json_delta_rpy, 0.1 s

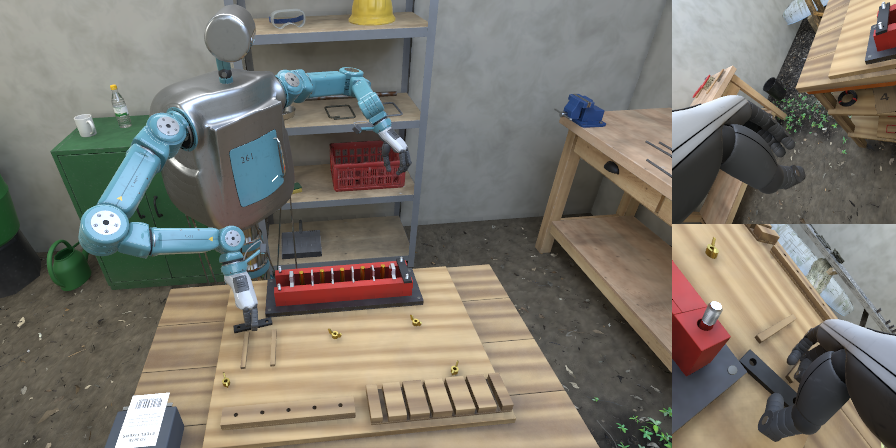R 374 -329 886, 0 0 -100, 82 -58 0, 27, tips 16 18 106, 16 76 107, 6 43 74. L 421 331 1056, 0 0 -100, -100 0 0, 23, tips 15 -28 124, 22 -66 125, 5 -67 125. Base. Camera 1027 -831 1716, -49 67 -56, 82 58 -3

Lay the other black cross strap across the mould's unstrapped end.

{"right": {"position": {"x": 0.5, "y": -0.8, "z": -1.2}, "rotation": {"roll": 0.1, "pitch": 0.0, "yaw": -0.6}}, "left": {"grip": 0.25}}
